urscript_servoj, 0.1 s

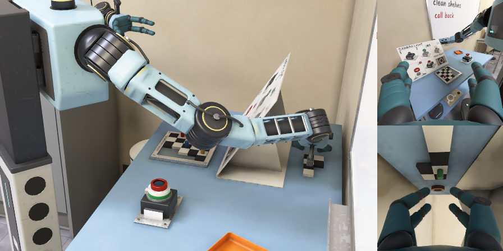R joints 40 42 -27 51 -87 58 24, 649 -365 871, 57 51 -64, -67 74 0, 35, tips 18 -26 131, 19 26 131, -19 25 130, -19 -26 131. L joints 0 42 22 105 129 -95 19, 393 261 1094, 8 -99 -11, -99 -6 -11, 112, tips 19 66 131, 19 -66 131, -19 -66 131, -19 66 131. Torso joints 713. Base. Camera -381 -1243 1568, 50 75 -44, 84 -55 1
servoj([0.7064, 0.7341, -0.4667, 0.8969, -1.5111, 1.0080, 0.4140]) # right
rq_move(174) # right
set_thumb([0.018, -0.026, 0.131]) # right
set_index([0.019, 0.026, 0.131]) # right
set_middle([-0.019, 0.025, 0.130]) # right
set_ring([-0.019, -0.026, 0.131]) # right
servoj([-0.0038, 0.7377, 0.3920, 1.8294, 2.2516, -1.6511, 0.3345]) # left
rq_move(0) # left
set_thumb([0.019, 0.066, 0.131]) # left
set_index([0.019, -0.066, 0.131]) # left
set_middle([-0.019, -0.066, 0.131]) # left
set_ring([-0.019, 0.066, 0.131]) # left
set_torso([0.713])
set_base([0.000, 0.000, 0.0000])

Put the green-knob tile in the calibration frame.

servoj([0.7057, 0.7260, -0.4670, 0.8822, -1.5106, 1.0023, 0.4014]) # right
rq_move(177) # right
set_thumb([0.018, -0.024, 0.131]) # right
set_index([0.019, 0.024, 0.131]) # right
set_middle([-0.019, 0.023, 0.131]) # right
set_ring([-0.019, -0.024, 0.131]) # right
servoj([-0.0027, 0.7379, 0.3911, 1.8285, 2.2517, -1.6512, 0.3343]) # left
set_base([0.000, 0.000, 0.0002])
